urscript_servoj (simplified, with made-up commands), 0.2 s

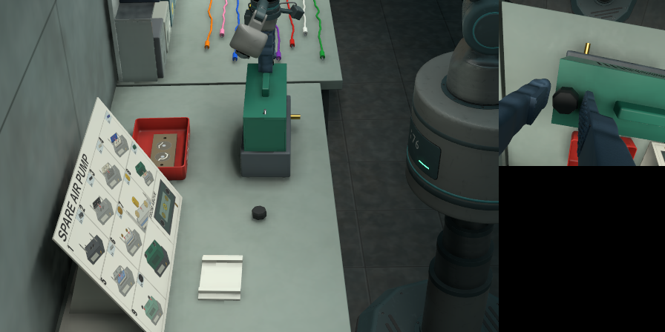R joints 29 25 115 0 39 -3, 456 -234 177, 0 0 -100, 43 90 0, 41. Torso joints 264. Camera 965 1348 1146, -22 -77 -60, -95 30 -2
servoj([0.5016, 0.4450, 2.0004, -0.0036, 0.6890, -0.0577])
rq_move(139)
set_torso([0.264])

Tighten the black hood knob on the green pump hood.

servoj([0.5077, 0.4289, 2.0267, -0.0044, 0.6866, -0.6052])
